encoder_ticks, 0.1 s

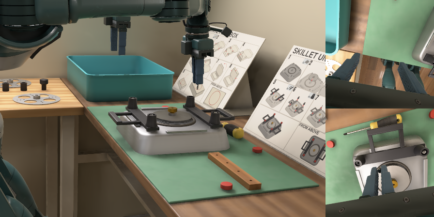R joints 93 2 -97 59 -88 83 -123, 560 20 966, 9 0 -100, 0 -100 0, 8. L joints 100 67 -94 116 -84 93 -132, 401 296 1011, 1 0 -100, 0 -100 0, 80. Torso joints 402. Base. Camera -54 -1245 1241, 36 90 -25, 93 -36 6
3108,2070,948,2719,1044,2992,649,8,3188,2815,979,3365,1089,3104,550,80,402,0,0,2048

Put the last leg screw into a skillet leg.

3102,1941,955,2550,1050,3004,601,0,3188,2815,979,3365,1090,3103,550,80,402,0,0,2048
